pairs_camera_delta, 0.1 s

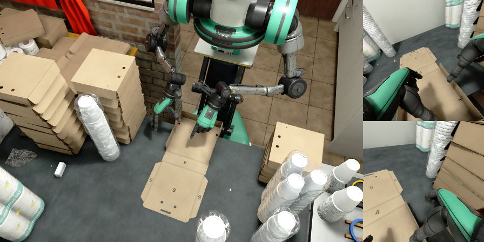R -66 14 1307, 26 80 54, -95 32 -1, 96, tips 15 -12 123, 21 106 124, 4 106 126, -12 106 122, -28 104 102. L 66 25 1300, -31 41 86, 34 -80 50, 71, tips 15 13 123, 16 -102 125, 6 -44 74, -10 -40 67, -21 -39 59. Base. Camera 1192, -2 -55 -83

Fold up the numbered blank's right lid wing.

R: thumb thumb_x=+0 thumb_y=+0 thumb_z=+0 index index_x=-3 index_y=+0 index_z=+0 middle middle_x=+0 middle_y=-23 middle_z=-4 ring ring_x=+0 ring_y=-17 ring_z=+0 little little_x=+1 little_y=-7 little_z=+3 | L: position x=+0 y=+0 z=+0 grip=-1 thumb thumb_x=+0 thumb_y=+0 thumb_z=+0 index index_x=+0 index_y=-3 index_z=-1 middle middle_x=+0 middle_y=+0 middle_z=+0 ring ring_x=+0 ring_y=+0 ring_z=+0 little little_x=+0 little_y=+0 little_z=+1 | base forward=+0 left=+0 turn_left=+0.0
